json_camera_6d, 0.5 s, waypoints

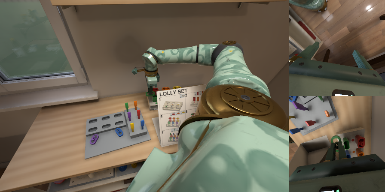R 34 -25 682, 0 74 68, -13 -67 73, 11. L -470 640 217, 0 73 68, -58 55 -60, 110. Base. Head -54 43. Camera 1416, 0 -73 -68
{"right": {"position": [0.034, -0.025, 0.682], "rotation": [-0.992, 0.088, -0.093, -0.128, -0.672, 0.729], "gripper": 0.011}, "left": {"position": [-0.470, 0.640, 0.217], "rotation": [0.812, 0.396, -0.429, -0.584, 0.551, -0.596], "gripper": 0.110}, "base": [0.000, 0.000, 0.000], "head": [-0.946, 0.746]}

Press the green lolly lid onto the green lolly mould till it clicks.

{"right": {"position": [0.079, -0.029, 0.734], "rotation": [-0.993, 0.083, -0.086, -0.120, -0.679, 0.724], "gripper": 0.000}, "left": {"position": [-0.471, 0.640, 0.217], "rotation": [0.812, 0.396, -0.430, -0.584, 0.550, -0.597], "gripper": 0.110}, "base": [0.000, 0.000, 0.000], "head": [-0.945, 0.746]}
